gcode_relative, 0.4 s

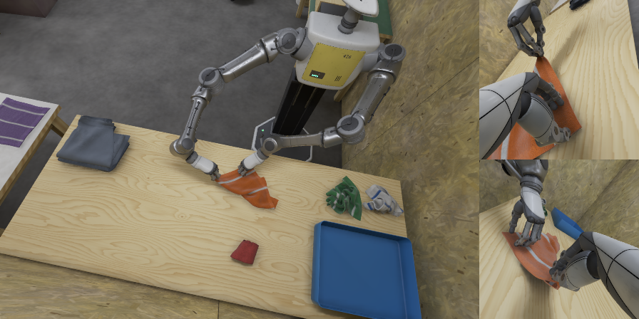R 651 -450 77, 10 33 -94, 28 90 34, 0, tips 18 49 132, 26 55 136, 7 60 135, -12 51 132. L 556 -294 18, 0 0 -100, -64 76 0, 43, tips 14 -21 134, 25 -80 135, 6 -81 135, -11 -81 132. Base. Camera 1046 -332 1150, -43 -1 -90, -18 98 8

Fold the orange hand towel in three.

T2 G91 G1 X-0.6 Y-0.1 Z-1.3 A0.0 B0.0 C0.0 S40.4
T2 M100 (thumb) 1.0 -3.1 0.9
T2 M100 (index) -0.3 4.2 0.2
T2 M100 (middle) 0.0 1.6 0.3
T2 M100 (ring) 0.0 1.9 0.0
